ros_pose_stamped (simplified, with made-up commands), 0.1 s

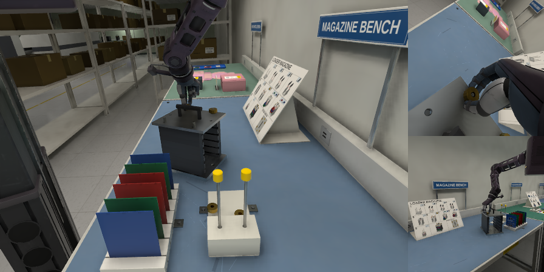R 381 2 182, 0 1 -100, 65 76 0, 20, tips 13 22 105, 20 55 105, 5 54 105, -8 34 48, -18 34 44. Base. Camera 78 -677 415, 43 80 -43, 87 -49 -6
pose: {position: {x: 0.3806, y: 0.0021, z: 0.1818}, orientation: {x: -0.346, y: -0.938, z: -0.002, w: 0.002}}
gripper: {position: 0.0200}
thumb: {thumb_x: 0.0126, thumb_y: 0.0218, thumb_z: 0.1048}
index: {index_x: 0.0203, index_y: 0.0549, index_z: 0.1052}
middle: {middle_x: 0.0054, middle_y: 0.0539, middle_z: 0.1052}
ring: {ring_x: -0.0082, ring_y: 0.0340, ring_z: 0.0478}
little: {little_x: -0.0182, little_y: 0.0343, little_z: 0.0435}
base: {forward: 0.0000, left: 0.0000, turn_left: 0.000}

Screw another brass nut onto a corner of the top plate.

pose: {position: {x: 0.3794, y: 0.0005, z: 0.1825}, orientation: {x: -0.567, y: -0.824, z: 0.001, w: 0.000}}
gripper: {position: 0.0050}
thumb: {thumb_x: 0.0156, thumb_y: 0.0358, thumb_z: 0.1009}
index: {index_x: 0.0190, index_y: 0.0492, index_z: 0.1036}
middle: {middle_x: 0.0052, middle_y: 0.0476, middle_z: 0.1026}
ring: {ring_x: -0.0083, ring_y: 0.0341, ring_z: 0.0475}
little: {little_x: -0.0182, little_y: 0.0353, little_z: 0.0425}
base: {forward: 0.0000, left: 0.0002, turn_left: 0.000}
